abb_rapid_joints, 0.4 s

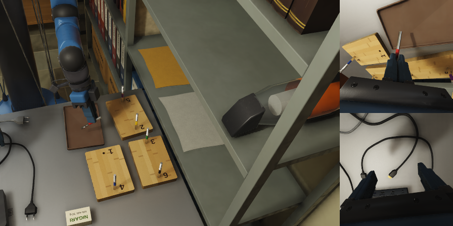R joints -6 21 85 0 -106 6, 558 -162 99, 0 0 -100, 0 100 0, 94. L joints -10 11 97 -11 -91 62, 563 173 102, 31 14 -94, -78 61 -17, 7. Torso joints 733. Camera 1306 -16 1035, -55 36 -76, 42 90 12
T_ROB_R: MoveAbsJ [-6.4,21.1,84.7,0.0,-105.9,6.4], vmax, fine, tool0;
T_ROB_R: g_MoveTo 94.0;
T_ROB_L: MoveAbsJ [-10.0,11.1,97.2,-11.0,-91.4,61.8], vmax, fine, tool0;
T_ROB_L: g_MoveTo 6.7;
Set_torso [732.7];

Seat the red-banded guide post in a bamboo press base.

T_ROB_R: MoveAbsJ [-6.4,21.2,84.7,0.0,-105.9,6.4], vmax, fine, tool0;
T_ROB_L: MoveAbsJ [-14.8,12.7,91.7,-24.8,-79.7,59.1], vmax, fine, tool0;
T_ROB_L: g_MoveTo 0.0;
